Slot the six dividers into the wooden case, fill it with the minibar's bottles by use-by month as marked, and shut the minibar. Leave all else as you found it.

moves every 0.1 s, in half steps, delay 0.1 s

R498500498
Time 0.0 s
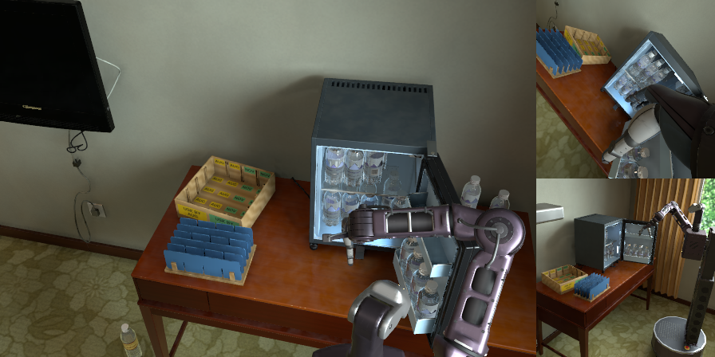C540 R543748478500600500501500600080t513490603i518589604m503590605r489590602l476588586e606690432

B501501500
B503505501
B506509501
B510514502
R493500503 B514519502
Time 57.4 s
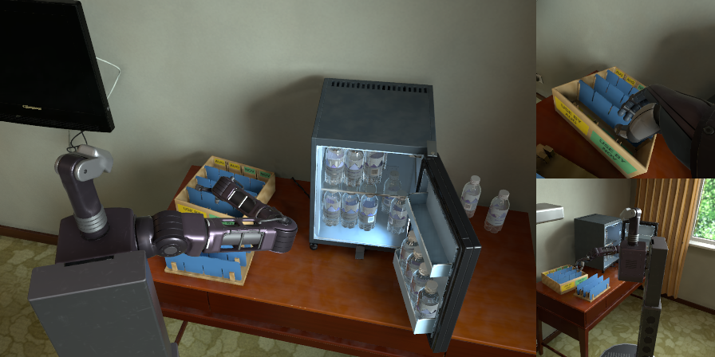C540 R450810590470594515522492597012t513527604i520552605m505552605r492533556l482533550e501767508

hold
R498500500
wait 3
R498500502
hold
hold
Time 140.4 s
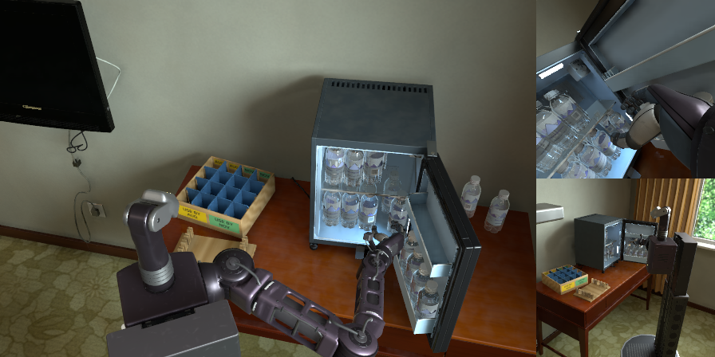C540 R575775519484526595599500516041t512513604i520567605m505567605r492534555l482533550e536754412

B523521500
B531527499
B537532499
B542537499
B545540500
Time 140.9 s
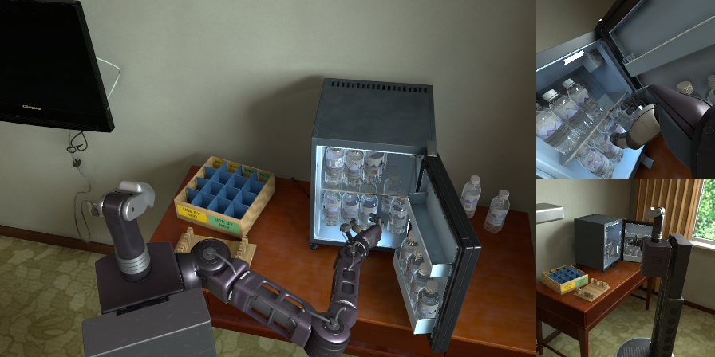C540 R553775531485526595599500516041t512513604i520567605m505567605r492534555l482533550e516754424

B548542500
B549543499
B551544499
B549543500
B547542500
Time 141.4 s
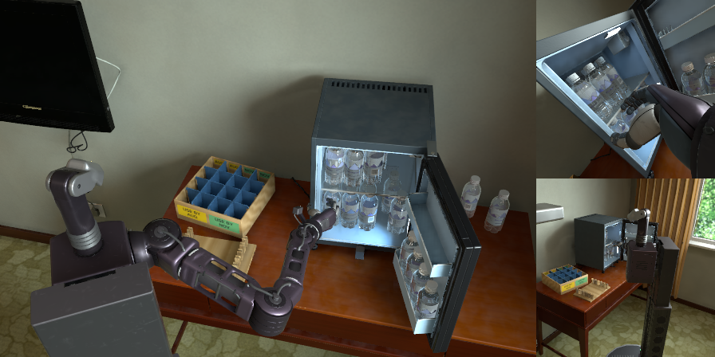C540 R525775548485526595599500516041t512513604i520567605m505567605r492534555l482533550e485754442

B544538499
B539534499
B534530499
B527524500
B521518500
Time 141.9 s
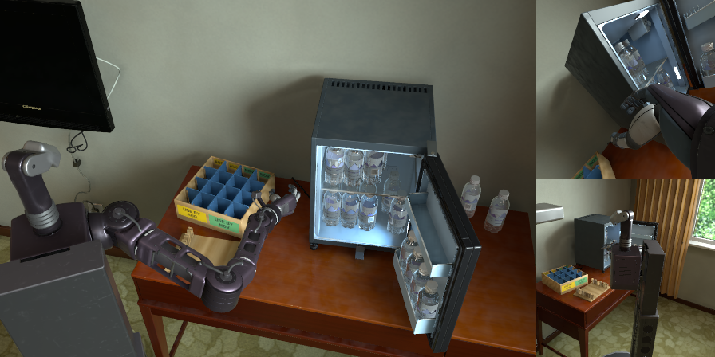C540 R499775563485527595599500515041t512513604i520567605m505567605r492534555l482533550e461754455

B514512500
hold
hold
hold
hold
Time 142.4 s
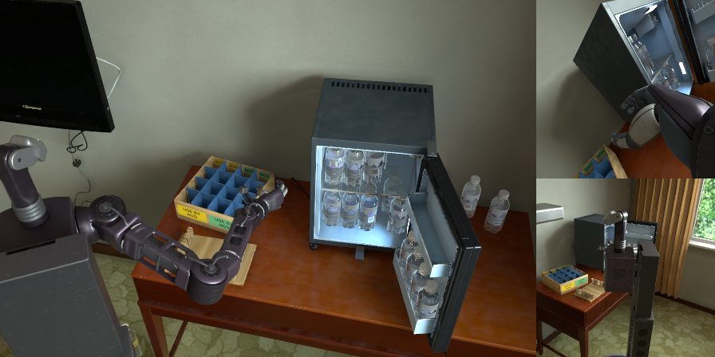C540 R495775565485526595599500515041t512513604i520567605m505567605r492534555l482533550e457754458

hold
hold
hold
hold
hold
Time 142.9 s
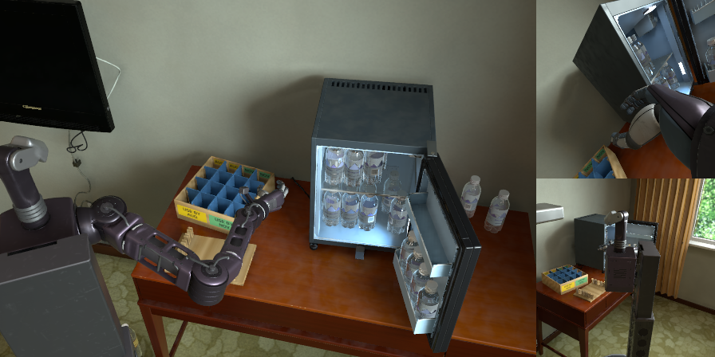C540 R495775565485526595599500515041t512513604i520567605m505567605r492534555l482533550e457754458

R498496502
R497488506501500496500
R498474510499498492500
R502460514498496489500
R501446518498496488500
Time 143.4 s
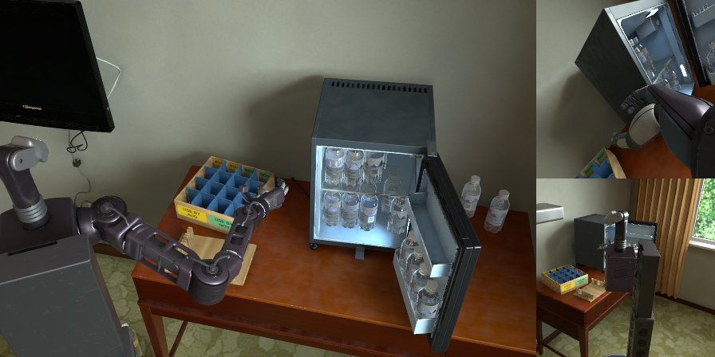C540 R496771566485527595599497516041t512513604i520567605m505567605r492534555l482533550e458751458

R498434526499494484500
R490422535499492480500
R481414543500490478500
R471406552500488476500
R459402562500486474500
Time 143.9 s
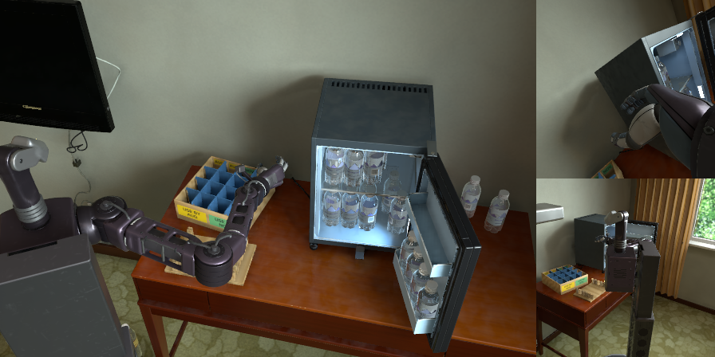C540 R494753574483531594595481523041t512513604i520567605m505567605r492534555l482533550e463737465

R441402571500482474500
R424406580500478474500
R406414586500476476500
R390426589499474480500
R371438590499470482500
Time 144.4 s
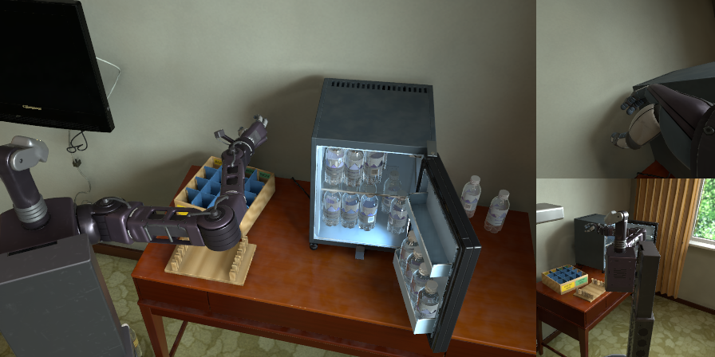C540 R472727596473537589581460542041t512513604i520567605m505567605r492534555l482533550e466720481

R357452588499466484500
R351468580498466488500
R344482569497464493500e498484595
R344496559496464499500e495492592
R346506547495466503500e493504592
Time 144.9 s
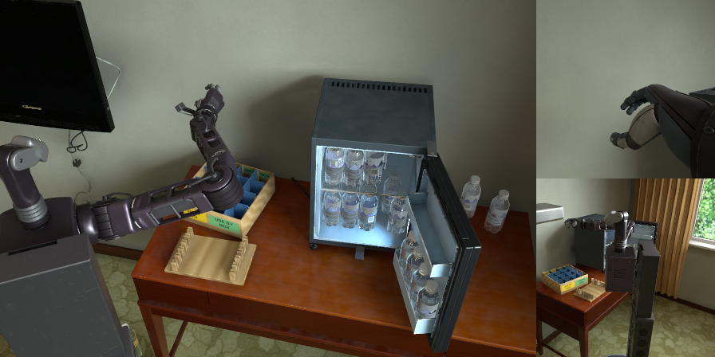C540 R438720614453543577563455563041t512513604i520567605m505567605r492534555l482533550e466713505

R354514534495468507500
R369518520494470511500
R385522511491472517500
R404522504491474519500
R423522497490480521500e496562548
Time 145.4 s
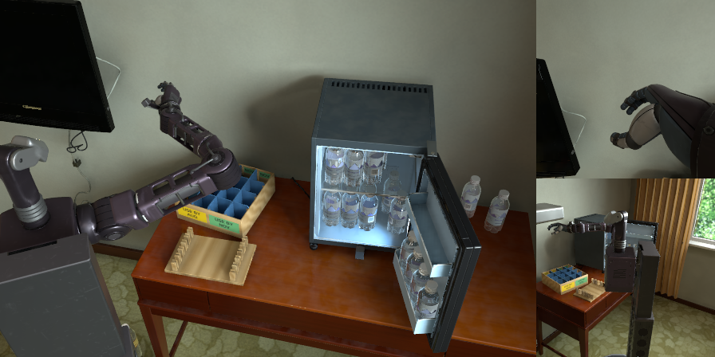C540 R403725620431542559548465581041t512513604i520567605m505567605r492534555l482533550e464722525

R444520493490484523500e501570533
R467518490490490523500e503574519
R488516488492494523500
R506516487492498521500e507568493
R521514485492502521500e505564485
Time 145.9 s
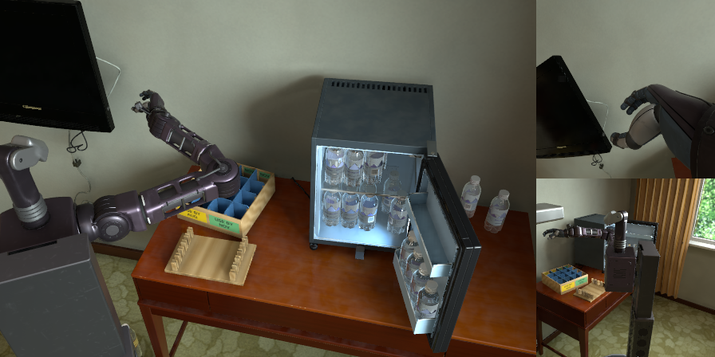C540 R394730617418531548545481588041t512513604i520567605m505567605r492534555l482533550e465739529

R533516483491504517500e509558471
R543514483491508515500e508552467
R552514482494510513500e509542459
R556512481494510511500e507536457
R557510477495512507500e508530453
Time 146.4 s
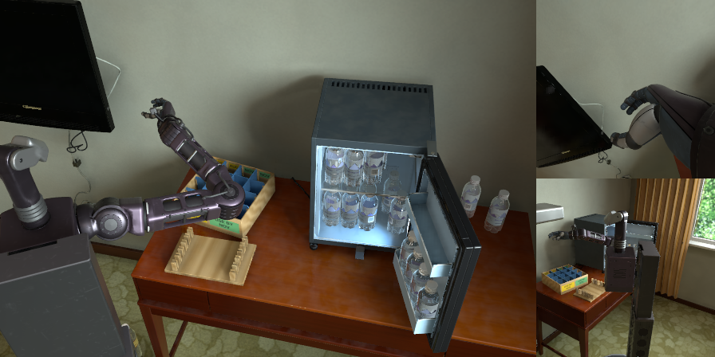C540 R405734613417522551552494585041t512513604i520567605m505567605r492534555l482533550e467752520

R555506477495512503500e508524453
R551506476495512503500e505514458
R548504478496512501500e505508460
R544502479498510500500e505504460
R538500482498508500500e504502466
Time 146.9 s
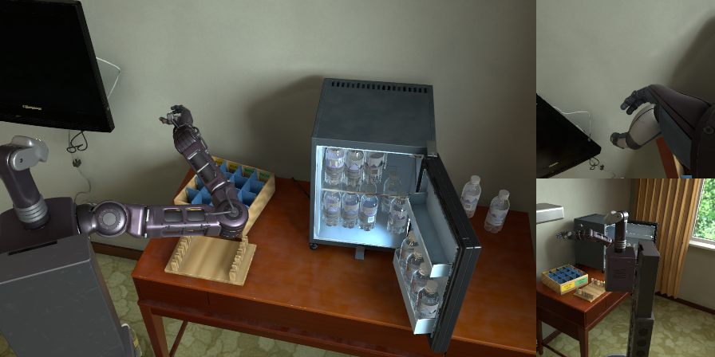C540 R419735608422522559561499580041t512513604i520567605m505567605r492534555l482533550e468756509

R529500485498508500500e503502472
R520500487498506500500e501500480
R514498490498504498500e503500482
R507500495
hold
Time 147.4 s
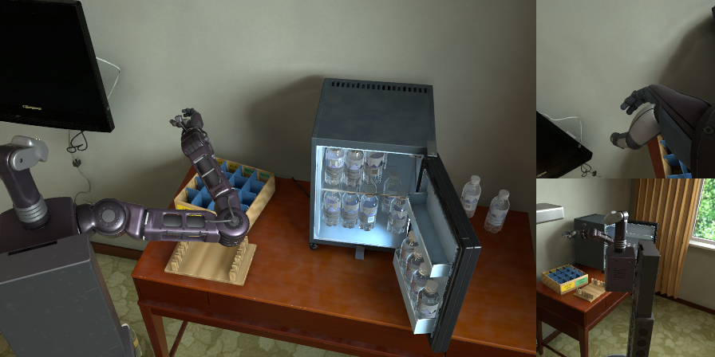C540 R427735604426524563565500576041t512513604i520567605m505567605r492534555l482533550e469756504

hold
hold
R518502487500506500500e494526487
R543504473502512500500e489548472
R567508461502518500500e483560459
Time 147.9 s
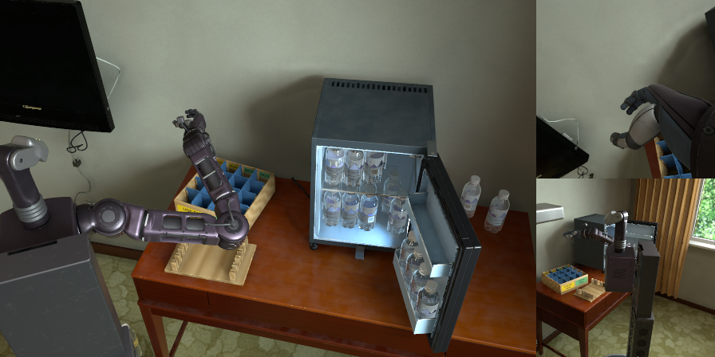C540 R431736602428523566568500574041t512513604i520567605m505567605r492534555l482533550e468760501

R583512453502522500500
R592514449500524500500
R594514447500524500500
R594512447502524500500
R594512449502524500500e481520446
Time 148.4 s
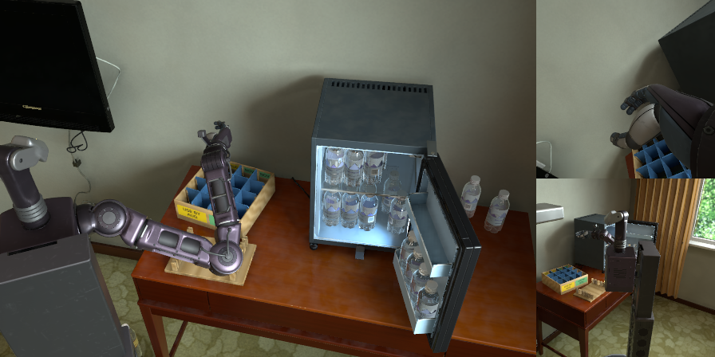C540 R458740588445522581583499556041t512513604i520567605m505567605r492534555l482533550e462771487

R594512449502524500500e482514450
R592512449500524500500e483516459
R592512449500526500500e479530480
R592514451500526500500e480530488
R592514451502524500500e484518485
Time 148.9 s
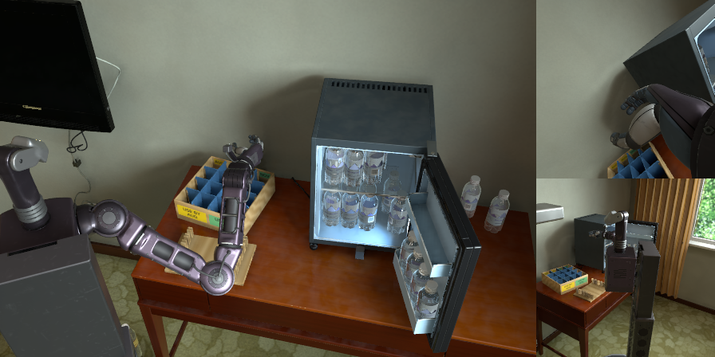C540 R481743576462521590592499539041t512513604i520567605m505567605r492534555l482533550e457777478

R594514449502524500500
R593512451502526500500
R593512451502526500500
R592512451500526500500
R592512451500526500500
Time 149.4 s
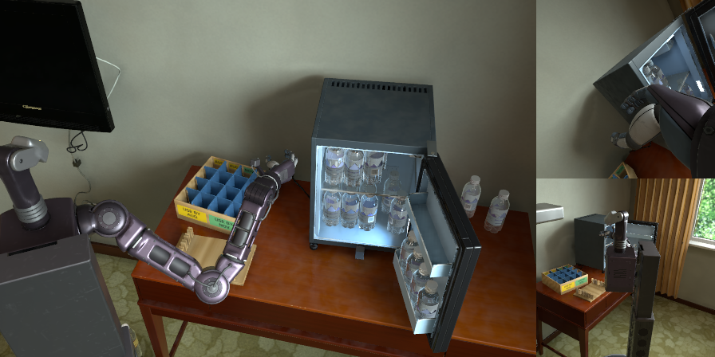C540 R507746563482520596598499518041t512513604i520567605m505567605r492534555l482533550e455778474

R593512451502526500500
R592510451502524500500
R591512453500524500500
R585510455500524500500e513482506
R569508465500520500500e511482506
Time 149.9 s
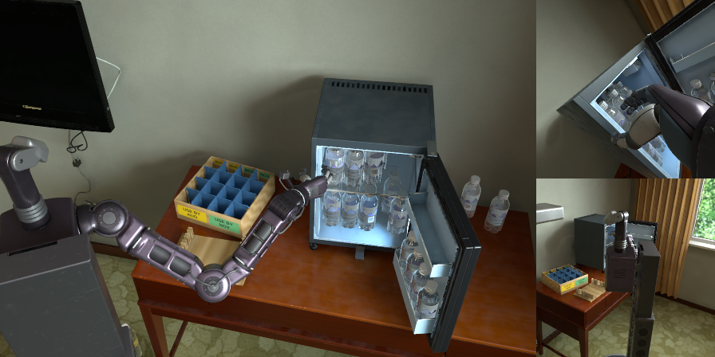C540 R534750548504519598600500495041t512513604i520567605m505567605r492534555l482533550e457776475

R547504475500516500500
R524502488
hold
hold
hold
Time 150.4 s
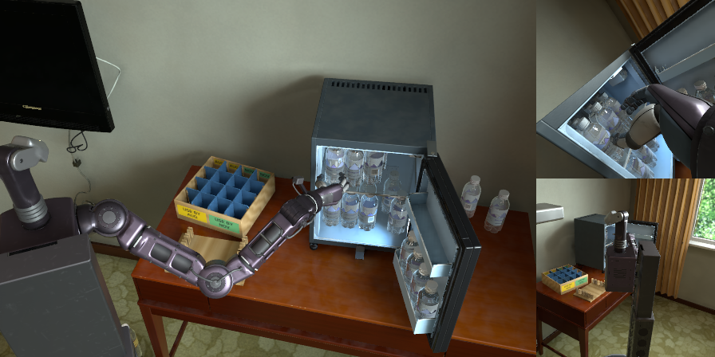C540 R539750546510519598600500490041t512513604i520567605m505567605r492534555l482533550e459774476

hold
R501500508504492501500
R505500519506484499500
R511500542506484499500
R515500567504488499500
R516498584
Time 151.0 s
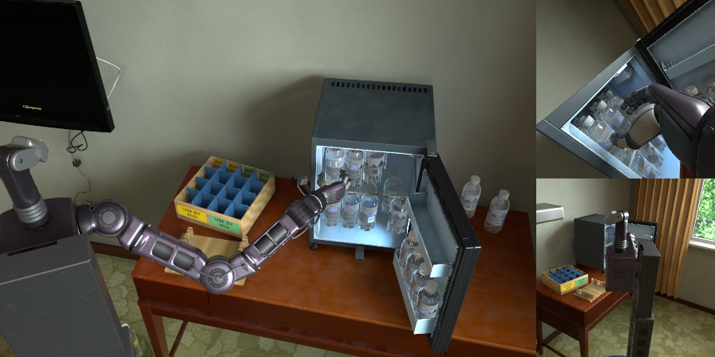C540 R541751552500515599600500500041t512513604i520567605m505567605r492534555l482533550e462771484

R516498586
R515498582
R515498582
R510498573
R505498566
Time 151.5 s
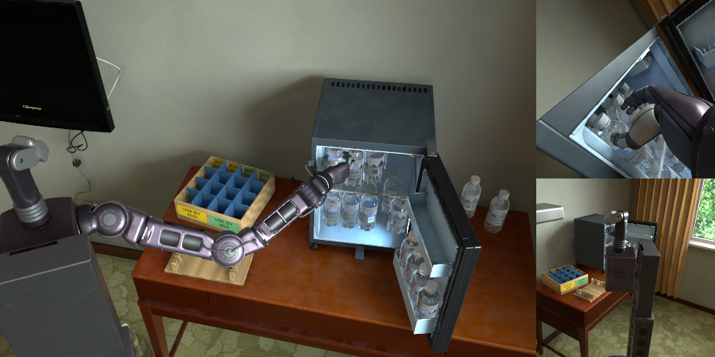C540 R546751573498514599600500502041t512513604i520567605m505567605r492534555l482533550e466765500

R501498553
R499498542
R496498524
hold
hold
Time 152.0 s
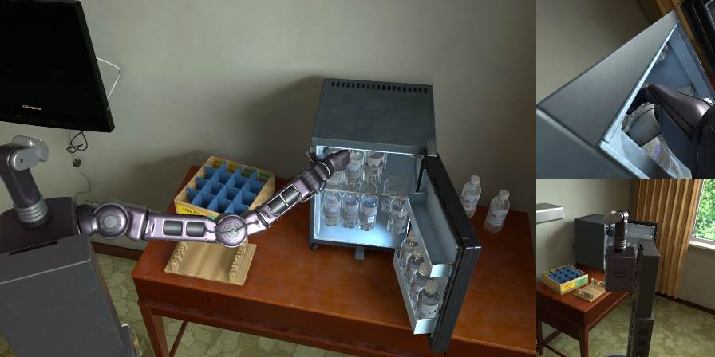C540 R547751584499514599600500501041t512513604i520567605m505567605r492534555l482533550e467761507

R496498499
R496498501
hold
Rt500505500i500495500m501496500
hold
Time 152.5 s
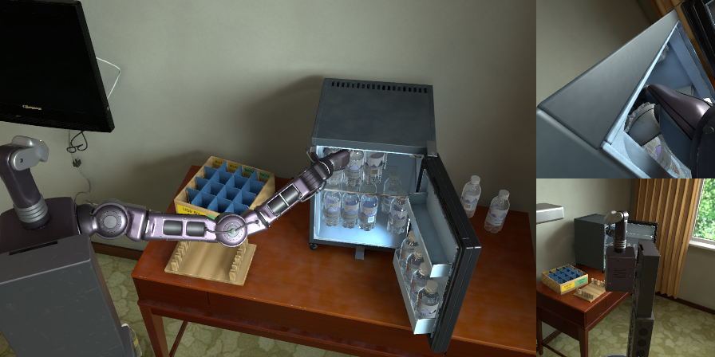C540 R547751584499514599600500501036t512515604i520564605m505564605r492534555l482533550e467761507

Ri500495500m500496500
Rt500503500i500495500m500496500
Rt500503500i500495500m500496500
Ri500495500m500496500
Rt500498500i499500500m500496500
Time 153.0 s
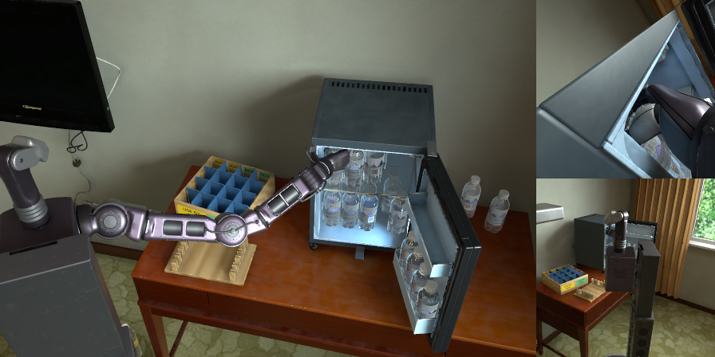C540 R547751584499515599600500501028t512518604i520558605m506559605r492534555l482533550e467761507

Rm500496500
Rm500496500
Rm500495500
Rt501504500i500498500m500499500
Rt501512498i500494499m499496498r500500498l500501499
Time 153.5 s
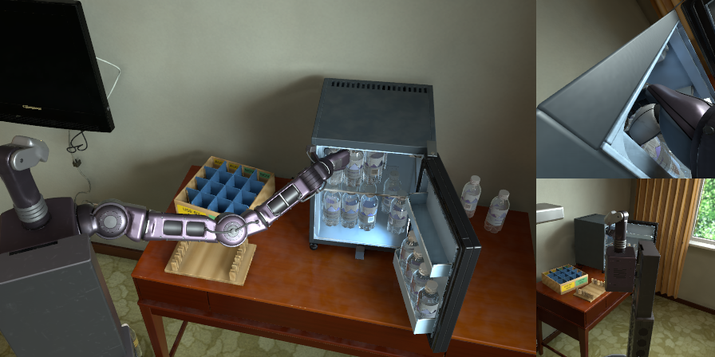C540 R547751584499514599600500501027t512517604i519558605m506555606r492534555l482533550e467761507

Rt502519496i500491498m499493496l501500498
Rt501512498i500494498m500494497r500500497l501500498
R494498499l501500498
R492494487r500500498l501500498
R489488470r500500498l500500498
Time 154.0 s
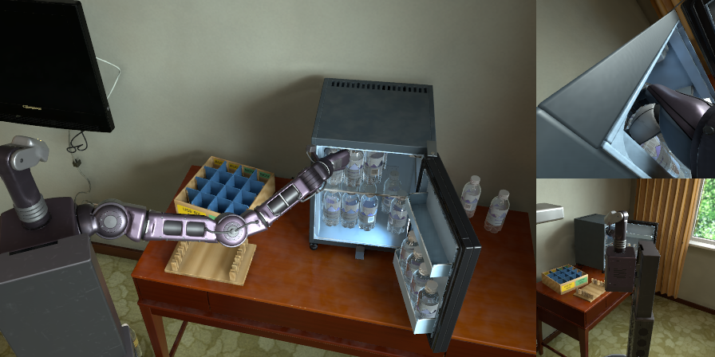C540 R547750582499515599600500501025t512518604i520557605m506554605r492534552l483533547e467761506

R486488451e499512455
R484492438500500500500t502513497i499494499r500500498l500500498
R481494432t503515497i499493499m499493498r500500498
R481494430t503517496i499492498m499493497r500501498l500501498
R481494430m499492497
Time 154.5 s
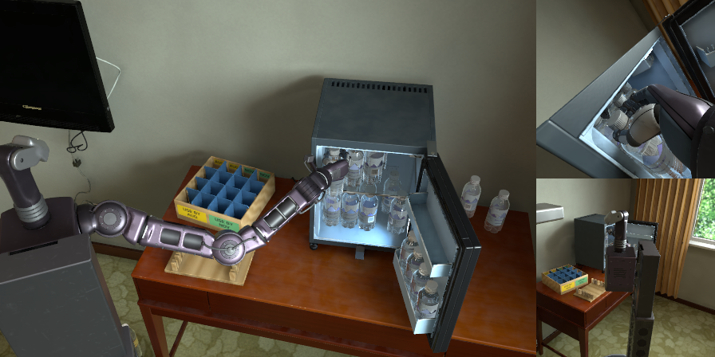C540 R544749565499515599600500501024t511519604i520557605m505554604r492534549l482534544e465767493

R480496426t504517495r500501499
R475498419496498499500r500501499l500501499
R466500415494498499500
R438506447496496499500
R409514487498492500500
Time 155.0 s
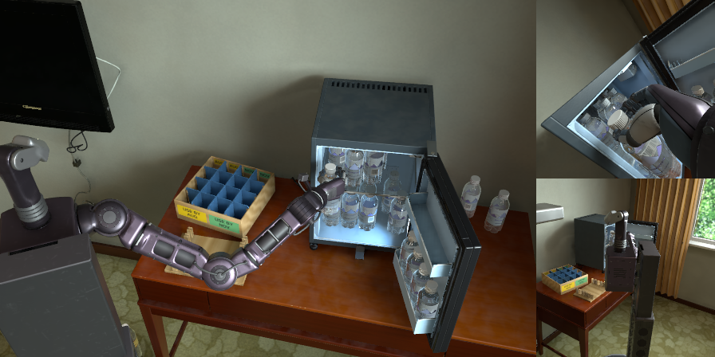C540 R534751548498518598600500502024t511519604i520557605m505554604r492535548l482535543e459773477

R393520519500490500500i499491498r499501499
R389524530502488500500e458546471
R396524541504488501500e462544483
R400524552504488501500
R411524568504488501500
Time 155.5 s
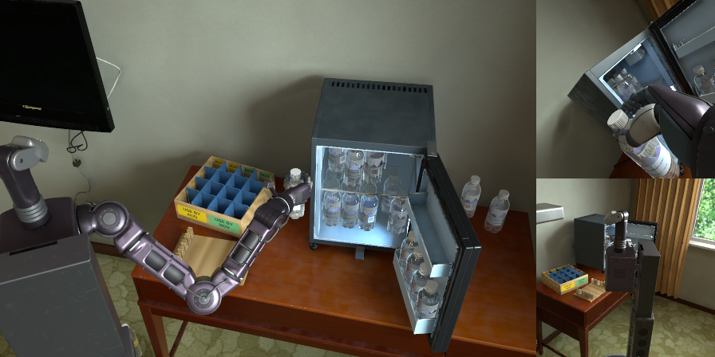C540 R508757557490516598599500511024t512519604i519557605m505554605r491536547l482535543e448786471

R419524582502488500500
R428522587502488500500
R434522592502488500500
R436522593502490500500
R438520593502490500500
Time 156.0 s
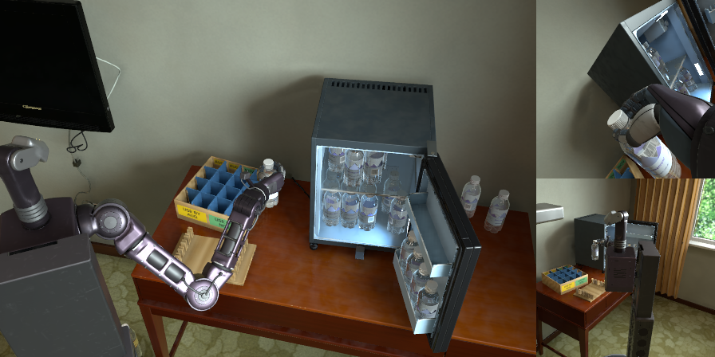C540 R490764580480514597598501520024t512519604i519557605m505554605r491536547l482535543e445795484

R436520593502490500500
R438522591502490500500
R438522593502490500500
R438522591502490498500
R438522589502490500500e481510564
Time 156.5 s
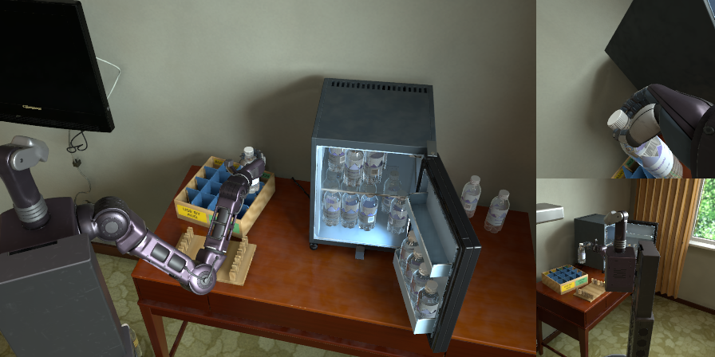C540 R476769602473513595596500528024t512519604i519557605m505554605r491536547l482535543e440800502

R438522589502490500500e479508565
R438522591502492500500e477506567
R438522591502492500500i499490497m500493498e472504568
R438522591502490500500
R440522589502490500500
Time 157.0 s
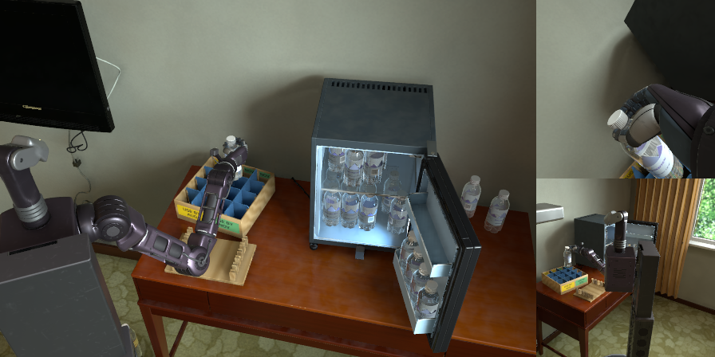C540 R459776628464510593593500536024t512519604i519557605m505554605r491536547l482535543e433802519

R441522585502492500500
R443522584502492500500
R449520577502494500500
R459518564
R465516553
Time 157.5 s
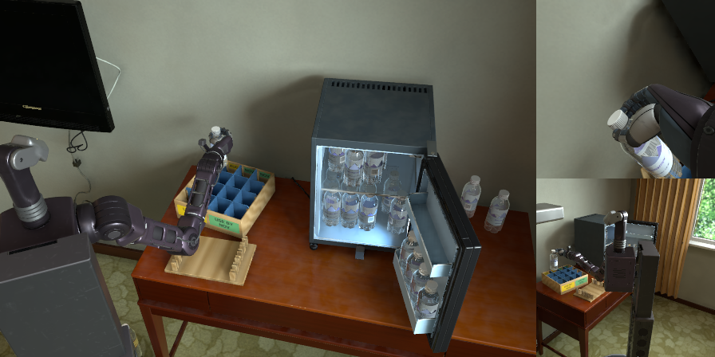C540 R446782648459509591591499541024t512519604i519557605m505554605r491536547l482535543e424799536

R470512546
R476510536
R481508527
R490502512
hold
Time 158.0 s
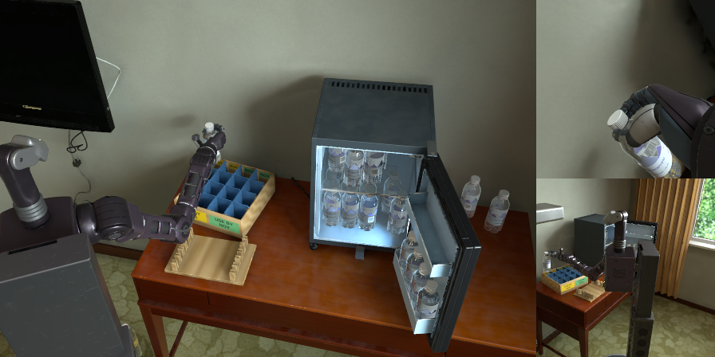C540 R441784656459509591591499541024t512519604i519557605m505554605r491536547l482535543e419796544

hold
hold
hold
hold
R499496494
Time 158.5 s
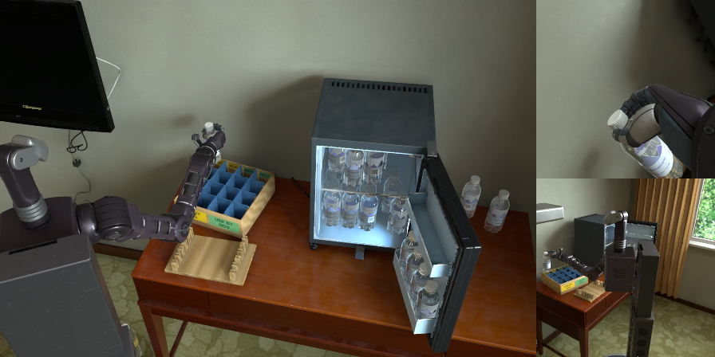C540 R441784656459509591591499541024t512519604i519557605m505554605r491536547l482535543e419796544

R499494492
hold
hold
hold
hold
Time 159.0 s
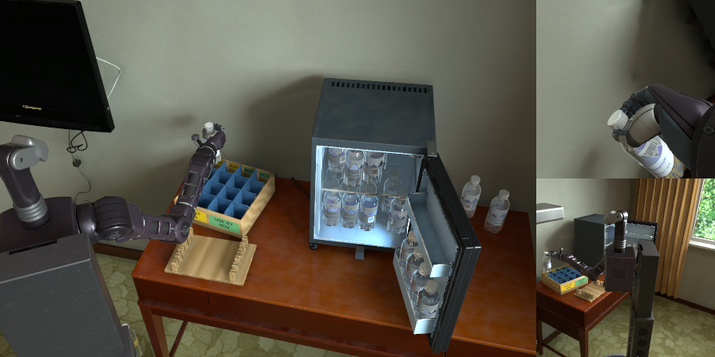C540 R441784656459509591591499541024t512519604i519557605m505554605r491536547l482535543e419797543

hold
hold
hold
hold
hold
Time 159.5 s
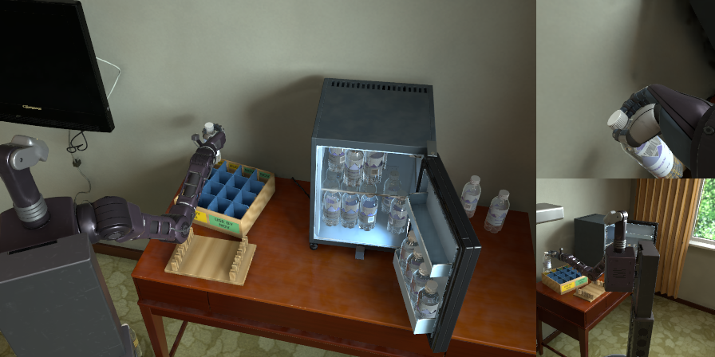C540 R441784656459509591591499541024t512519604i519557605m505554605r491536547l482535543e419797543

hold
hold
hold
hold
R498498498
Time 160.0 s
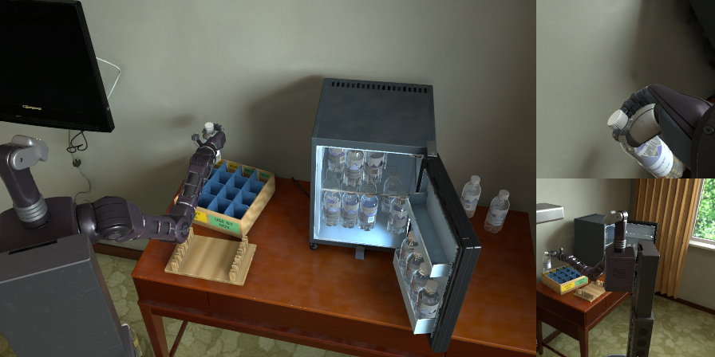C540 R441784656459509591591499541024t512519604i519557605m505554605r491536547l482535543e419797543

R500502500
R500502500
R500502500
R500504500
R500504500
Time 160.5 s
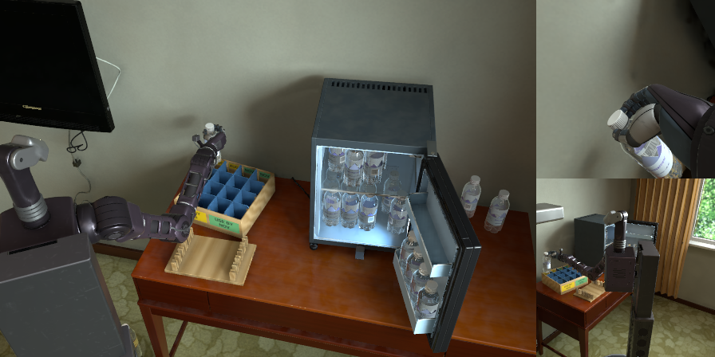C540 R442786656459509591591500541024t512519604i519557605m505554605r491536547l482535543e419796544

R498504498
R499504496
R499506492
R499508492
R501508492
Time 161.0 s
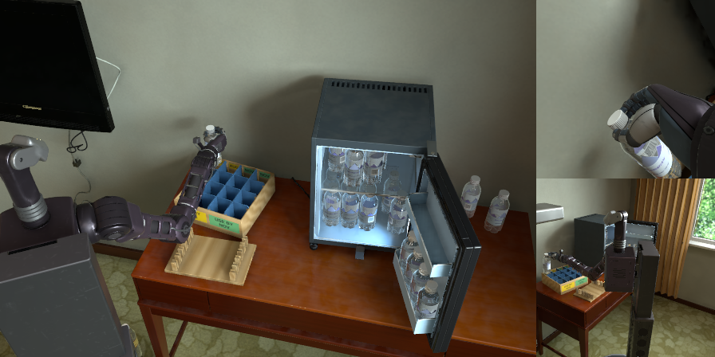C540 R442788656459509591591499541024t512519604i519557605m505554605r491536547l482535543e419797543

R499508492
R499506492
R499502494
hold
hold
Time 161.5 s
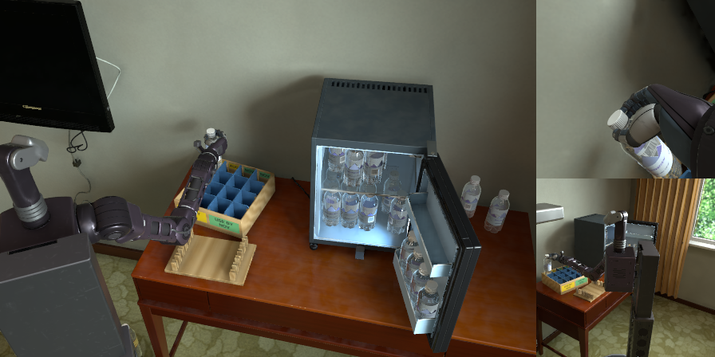C540 R442790655459509591591499541024t512519604i519557605m505554605r491536547l482535543e420798542

R497514504498500500500
R496530510496500499500
R497544508
R498552502
R498556498
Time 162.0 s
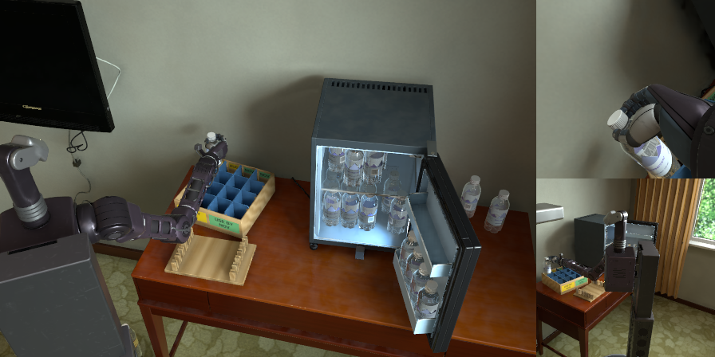C540 R442800657459511591591500541024t512519604i519557605m505554605r491536547l482535543e420797543

R498552498
R498540498
R498526498
R499510496
R499502496
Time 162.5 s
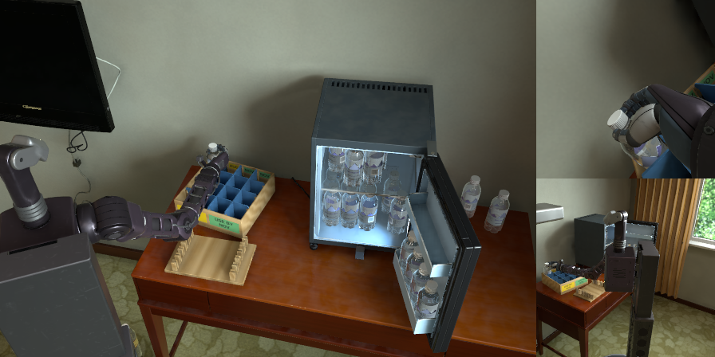C540 R442809657459511591591500541024t512519604i519557605m505554605r491536547l482535543e421795544

hold
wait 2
Rt501509499i500495499m500497499
Rt499500500i500499500m500499500
Rt500498500i500502500m500502500
Rt501497500i500504500m500504500
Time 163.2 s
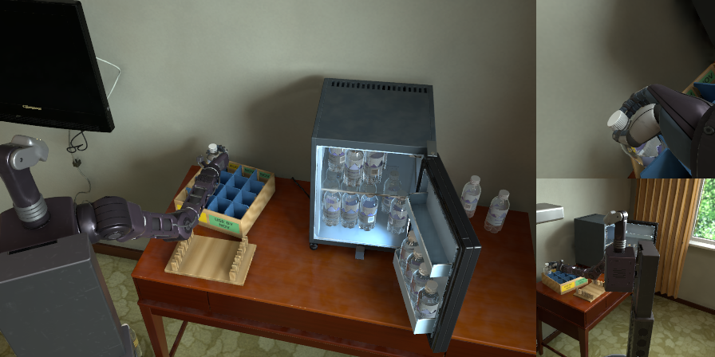C540 R442809657459511591591500541027t511517604i519558605m505555605r491536547l482535543e421795544

Rt502493500i500509500m500512500r500500501l500500501
Rt501495500m500513500r501497503l500499504
Rt501498500r500498505l500499503
Ri501501500m500502500r500499503l501498503
Rr500500502l501499503
